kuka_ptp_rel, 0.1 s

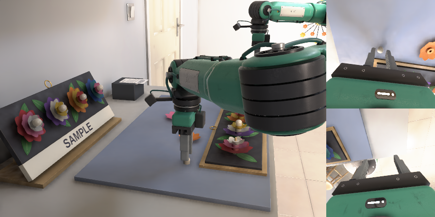R joints 95 88 -90 129 -87 94 -140, 400 -425 166, 0 0 -100, 0 -100 0, 72. L joints 83 47 -95 107 82 -82 61, 551 220 43, 0 1 -100, 0 -100 -1, 29. Torso joints 586. Base. Camera 390 943 418, 28 -90 -33, -96 -29 -2

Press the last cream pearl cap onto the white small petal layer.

L: PTP_REL {A1 -0.22, A2 -0.12, A3 -0.07, A4 -0.16, A5 -0.20, A6 0.17, A7 0.00}
